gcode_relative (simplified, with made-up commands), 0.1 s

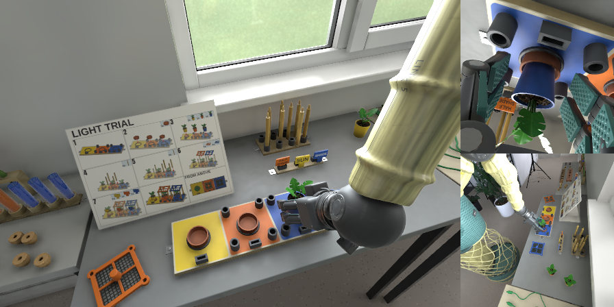R 652 -90 61, 56 -28 -78, 44 90 0, 69. Base. Camera 491 210 517, 61 -44 -66, -64 -77 -8

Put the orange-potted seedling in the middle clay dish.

G91 G1 X-5.4 Y2.7 Z7.6 A0.2 B0.1 C0.0 S69.2
